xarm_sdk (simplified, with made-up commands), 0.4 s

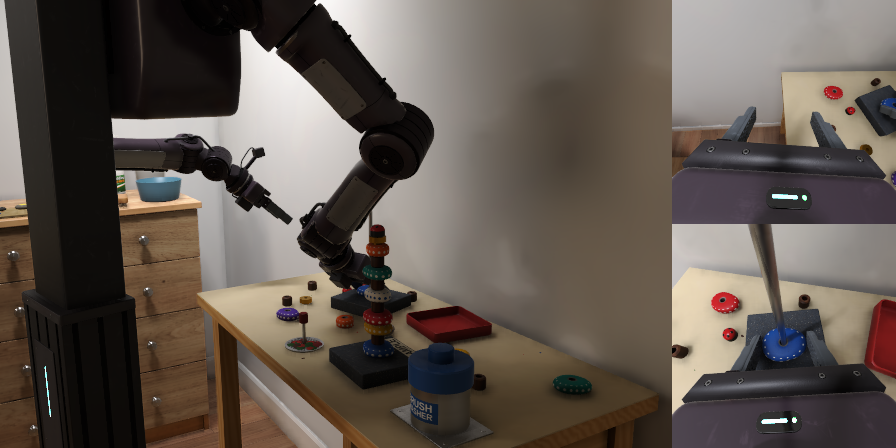R 497 -32 805, 75 6 -66, 8 -100 0, 64. L 515 294 918, 69 -27 -67, -36 -93 0, 79. Base. Camera -467 -968 1214, 67 72 -20, 73 -68 -2
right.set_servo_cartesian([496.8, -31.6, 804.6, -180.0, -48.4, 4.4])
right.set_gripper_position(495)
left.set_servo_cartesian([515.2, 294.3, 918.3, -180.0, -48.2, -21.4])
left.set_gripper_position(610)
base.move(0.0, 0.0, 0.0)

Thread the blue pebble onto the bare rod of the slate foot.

right.set_servo_cartesian([496.3, -31.7, 803.0, -180.0, -48.1, 4.5])
right.set_gripper_position(642)
left.set_servo_cartesian([515.7, 294.5, 917.9, -180.0, -48.2, -21.3])
base.move(-0.1, -0.2, 0.0)
